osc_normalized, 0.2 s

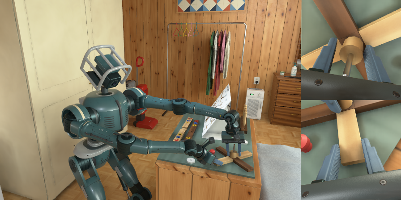R 639 215 872, 36 74 -57, 90 -43 1, 35. L 685 309 890, 14 6 -99, -91 -38 -15, 44. Base. Camera 1059 -789 1544, -62 72 -31, 76 65 -1

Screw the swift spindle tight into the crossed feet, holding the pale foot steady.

[0.000, 0.000, 0.000, 0.000, 0.000, 0.000, 1.00, 0.000, 0.000, 0.000, -0.093, -0.031, 0.642, 0.19, 0.000, 0.000, 0.000]
